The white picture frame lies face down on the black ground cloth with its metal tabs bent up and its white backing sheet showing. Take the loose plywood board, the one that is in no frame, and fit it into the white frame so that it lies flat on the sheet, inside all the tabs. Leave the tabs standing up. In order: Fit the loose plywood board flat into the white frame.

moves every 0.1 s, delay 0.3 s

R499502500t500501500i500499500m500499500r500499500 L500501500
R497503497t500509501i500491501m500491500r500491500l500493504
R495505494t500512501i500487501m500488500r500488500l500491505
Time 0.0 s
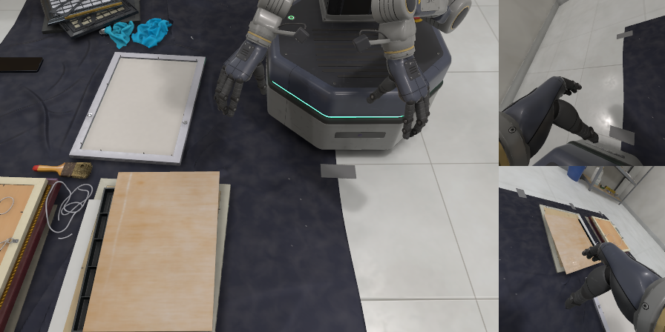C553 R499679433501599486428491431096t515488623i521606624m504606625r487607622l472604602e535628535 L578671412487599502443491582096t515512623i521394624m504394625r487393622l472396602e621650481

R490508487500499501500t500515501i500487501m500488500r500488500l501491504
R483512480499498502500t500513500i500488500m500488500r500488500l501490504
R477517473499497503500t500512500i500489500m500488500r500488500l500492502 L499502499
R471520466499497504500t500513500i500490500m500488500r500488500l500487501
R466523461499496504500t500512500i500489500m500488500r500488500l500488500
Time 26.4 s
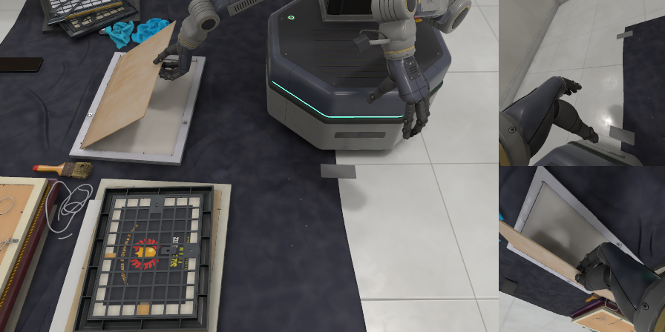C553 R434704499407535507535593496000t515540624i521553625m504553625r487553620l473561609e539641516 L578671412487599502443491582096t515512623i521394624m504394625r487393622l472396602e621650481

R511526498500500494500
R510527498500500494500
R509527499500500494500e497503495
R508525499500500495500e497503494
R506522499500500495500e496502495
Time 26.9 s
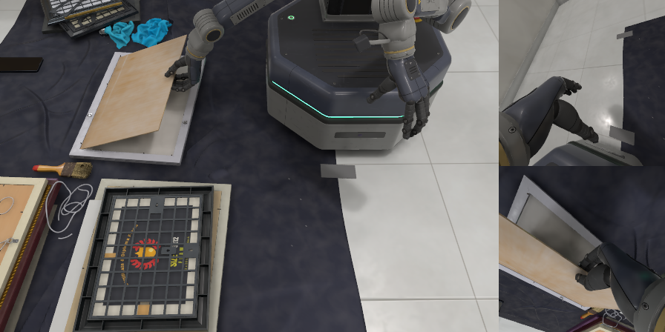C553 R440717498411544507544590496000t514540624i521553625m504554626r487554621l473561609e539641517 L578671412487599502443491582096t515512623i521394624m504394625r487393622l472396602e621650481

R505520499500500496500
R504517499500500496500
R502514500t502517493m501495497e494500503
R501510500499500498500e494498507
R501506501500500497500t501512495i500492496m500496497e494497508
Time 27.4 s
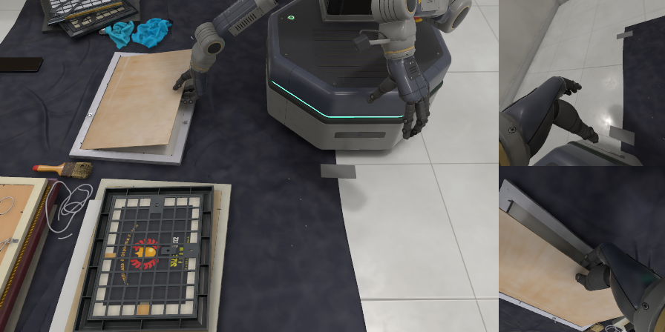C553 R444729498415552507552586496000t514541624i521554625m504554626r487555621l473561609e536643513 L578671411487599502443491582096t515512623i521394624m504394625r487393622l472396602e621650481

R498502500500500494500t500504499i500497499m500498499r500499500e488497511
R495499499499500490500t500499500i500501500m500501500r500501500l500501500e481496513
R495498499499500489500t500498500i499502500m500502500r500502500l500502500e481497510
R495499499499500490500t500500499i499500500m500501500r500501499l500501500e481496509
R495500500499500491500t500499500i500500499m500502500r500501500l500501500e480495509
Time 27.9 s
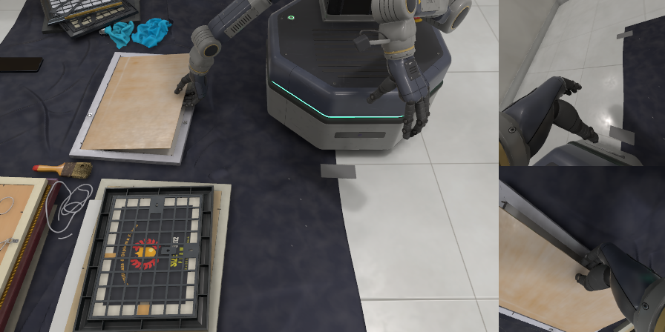C553 R444732498419558506558581496000t514540624i521555625m504555626r487556622l473562609e531643515 L578671412487599502443491582096t515512623i521394624m504394625r487393622l472396602e621650481

R495500500499500491500t500496500i500503499m500505500r500504500l500504500e481495507
R495500500499500491500t500486500i500512499m500513500r500512500l499510500
R496501501500500492500t501492500i500505500m500504500r500504500l500507500
R496501501500500493500t501489501i500511500m500509500r500509500l501510500
R496501500499500493500t500496501i500505500m500504500r501504500l501509499
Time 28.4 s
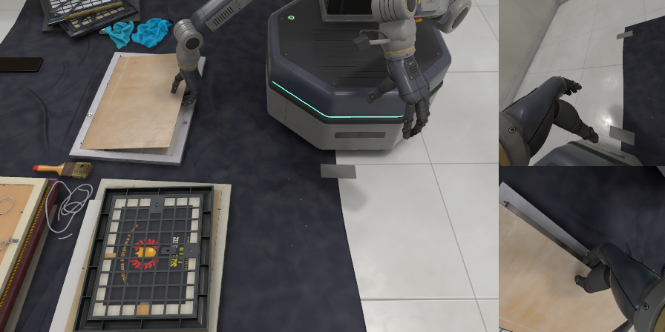C553 R443732498431572505572569495010t514535624i521560625m504560626r487560622l473567609e520641519 L578671411487599502443491582096t515512623i521394624m504394625r487393622l472396602e621650481

R497501500499500494500t500493500i501510499m500509499r501509500l501512499
R497501500500500494500t500498500i501504500m500503500r500503500l499502500
R497501501500500495500t500493500i500507500m500507500r500506500l499502501
R496501501500500495500t500495500r500504500l499498501
R496502500500500496500t500493500i500507500m500507500r500508500l500502500
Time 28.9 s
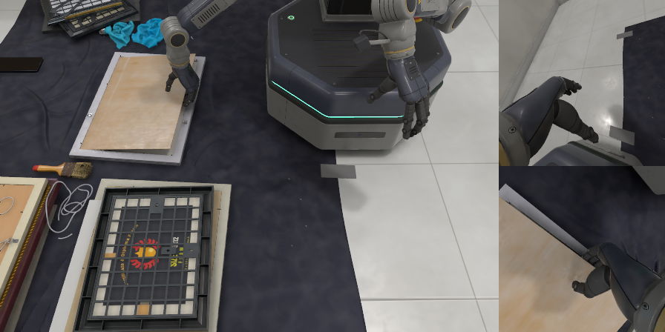C553 R442731498440580504580560494037t515522624i521576625m504572625r488573622l473584609e511640519 L578671412487599502443491582096t515512623i521394624m504394625r487393622l472396602e621650481

R497502500500500496500t500496500i500504500m500504500
R497501500500500497500t500494500i500504500m500505500r500506500l501504500
R497501500500500498500i500500501m500504500r500503500
R498501500499500498500t500495500i500501500m500505500r500504500l501502500
R498501500500500498500t500496500i500501500m500504500l500502500
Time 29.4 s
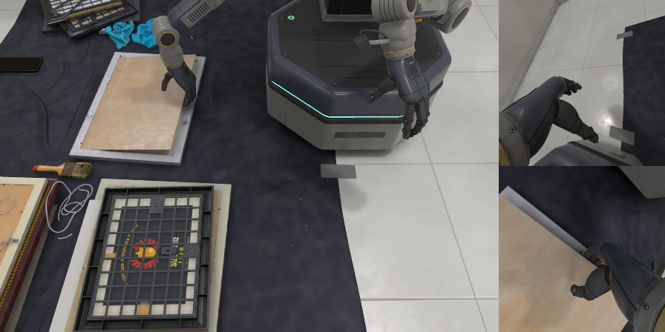C553 R440732498447585504585553494053t515514625i521584625m504580626r487582622l472587609e504638519 L578671412487599502443491582096t515512623i521394624m504394625r487393622l472396602e621650481

R497501500t500495500i500503500m500505500r500504500l499504499
R498501500500500499500t500495500i500503500m500504500r500504500
R500502500t501495500i500503500m500504500r500504500l499504499
R502502500m500503500l500501500
R504503499
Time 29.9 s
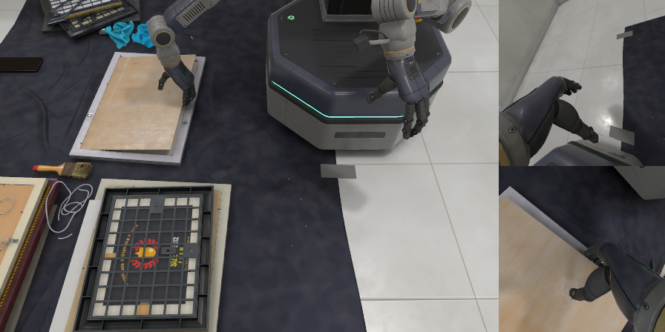C553 R439731498450586504586550494067t514507625i521590625m504587626r487588622l473592608e501638519 L578671412487599502443491582096t515512623i521394624m504394625r487393622l472396602e621650481

R504503499
R505503499i499499500
R505502499
R504503499i500499500
R504503500i500499500
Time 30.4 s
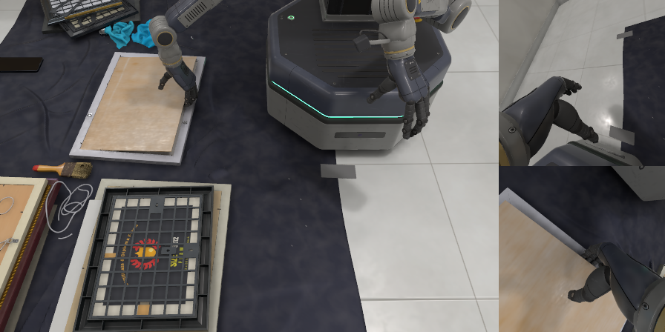C553 R441732498450587504586550494074t515503625i521592625m504591626r487592622l473592608e502638519 L578671412487599502443491582096t515512623i521394624m504394625r487393622l472396602e621650481

R504503500
R503502499t500495500i500504500m500505500r500505500l499505498
R502499499t500487499i500509501m500513500r500513500l500508497
R502494500t500486499i500514499m500514500l499511494
R503487501i500512497r500508500e512500505
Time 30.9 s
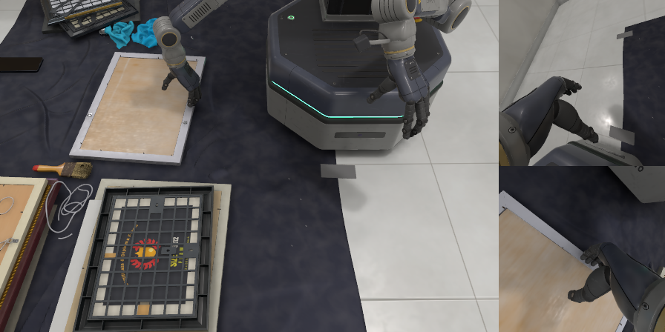C553 R444732497450587504586550494074t515502625i521591625m504591626r487591622l473592608e505638519 L578671412487599502443491582096t515512623i521394624m504394625r487393622l472396602e621650481

R504480500i500505498r500504500l499505497
R507471499i500501500
R509464499l500501500
R511460499
R512459499
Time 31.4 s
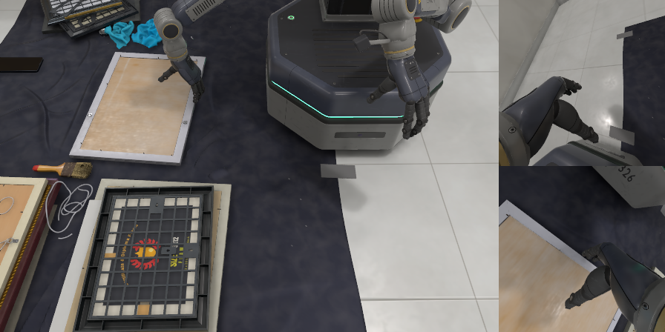C553 R446724497450587504586550494096t515488623i521603625m504606626r487606622l472604602e509638521 L578671412487599502443491582096t515512623i521394624m504394625r487393622l472396602e621650481

R511460499e515494511
R510465499
R507475499
R504485499
R501494500
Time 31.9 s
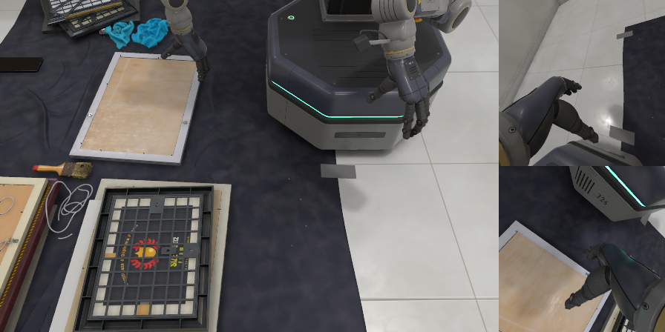C553 R452701497450586503586550494096t515488623i521606624m504606626r487607622l472604602e518635528 L578671412487599502443491582096t515512623i521394624m504394625r487393622l472396602e621650481

R500499500
hold
hold
hold
hold
R499502500
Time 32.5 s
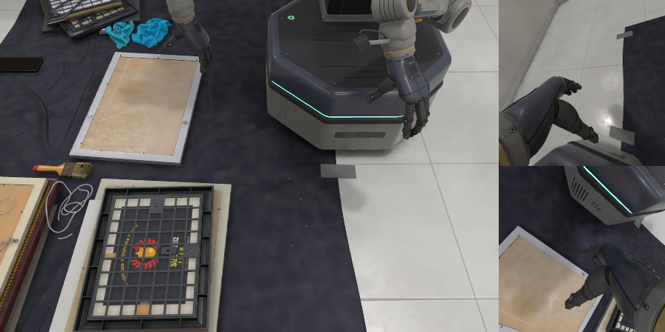C553 R454695497450587504586550494096t515488623i521606624m504606626r487607622l472604602e519633530 L578671412487599502443491582096t515512623i521394624m504394625r487393622l472396602e621650481

R498502499
hold
hold
hold
hold
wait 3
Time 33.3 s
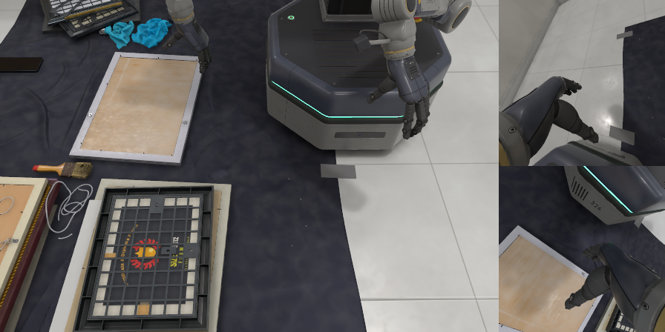C553 R454695496450587504586550494096t515488623i521606624m504606626r487607622l472604602e519634530 L578671412487599502443491582096t515512623i521394624m504394625r487393622l472396602e621650481

hold
hold
hold
hold
hold
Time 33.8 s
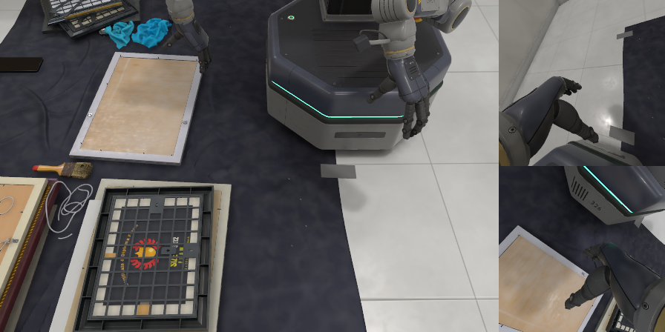C553 R454695496450587504586550494096t515488623i521606624m504606626r487607622l472604602e519634530 L578671412487599502443491582096t515512623i521394624m504394625r487393622l472396602e621650481

done
